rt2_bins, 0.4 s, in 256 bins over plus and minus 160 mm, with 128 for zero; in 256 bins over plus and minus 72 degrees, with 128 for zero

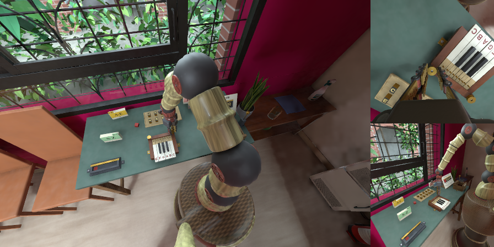R 496 11 74, 0 0 -100, -46 89 0, 25. Base. Camera 38 158 905, 47 -26 -84, -48 -88 0

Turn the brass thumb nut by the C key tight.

0 128 128 128 127 128 124 177 128 128 128
